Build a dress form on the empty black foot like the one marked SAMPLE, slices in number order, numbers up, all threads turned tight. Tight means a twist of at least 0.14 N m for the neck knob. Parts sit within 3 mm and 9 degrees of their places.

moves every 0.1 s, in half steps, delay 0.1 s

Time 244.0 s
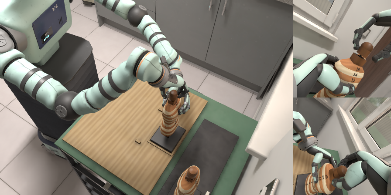C555 R520670371500600499597501526032t512517604i520561605m505561605e439669361 L522691372452521415413500549047t513491604i521432605m506430605e489682487

R500496500502402500500
R498496501502418499500
R497496503500440498500
R498496501500466500500
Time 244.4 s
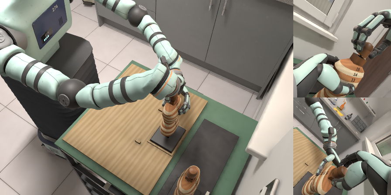C555 R520670371500600500559500581032t512517604i520561605m505561605e444657364 L522691372452521415413500549047t513491604i521432605m506430605e489682487

hold
hold
hold
hold
hold
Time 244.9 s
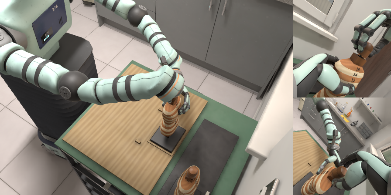C555 R521670371500600500551500586032t512517604i520561605m505561605e446651367 L522691372452521415413500549047t513491604i521432605m506430605e489682487

R497496503
hold
R498498501
hold
hold
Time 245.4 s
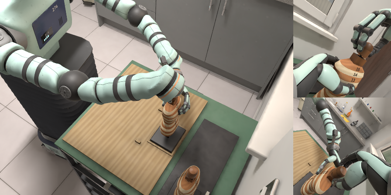C555 R521670371500600500551500586032t512517604i520561605m505561605e446651367 L522691372452521415413500549047t513491604i521432605m506430605e489682487

R495496503t500503500i500498500m500498500
Rt500505500i500492500m500493500
R495498503500502500500t500505500i500495500m500491500
Rt500504500i500495500m500496500
R496498501500502500500t500504500i500495500m500501500
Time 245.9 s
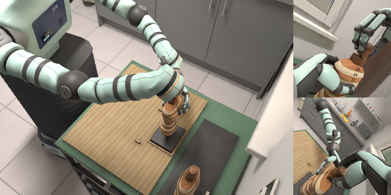C555 R521670371500600500552500586024t512520604i520556605m505556605e446651367 L522691372452521415413500549047t513491604i521432605m506430605e489682487

Rt500499500i500499500m501500500
R496498501500502500500t501510497i499495498m500493498
Rt502518495i499491497m500490497
Rt502516495i499492497m499492497
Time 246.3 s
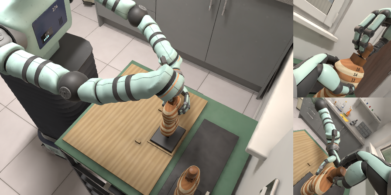C555 R521670371500600500553500585021t512522604i520555605m506556605e445652367 L522691372452521415413500549047t513491604i521432605m506430605e489682487

Rt502518494i499491497m499492496
Rt502520493i498490497m499490496
Rm500490496
R497496503500504500500t502521493i498488497m500489496
R497496503500524500500i498488496
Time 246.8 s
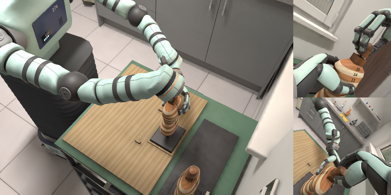C555 R521670371500600500553500585018t513524604i520554605m505554605e445652367 L522691372452521415413500549047t513491604i521432605m506430605e489682487

R496498501498550500500
R494498501498574500500e476568480
R496498501500590500500t503524491i498488496m500488495
R498498501502598499500t504526489i498487495m500487494
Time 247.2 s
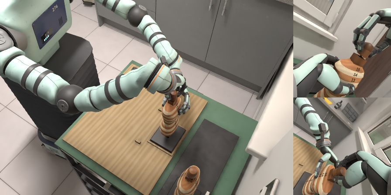C555 R521670371500600499585501553017t512524604i520553605m505554605e442663363 L522691372452521415413500549047t513491604i521432605m506430605e489682486

R498498501500598498500 Lt497483498i498508499m501510498
R498498501500598500500e503512513
R499498504502600500500t504525490
R499498504502600500500
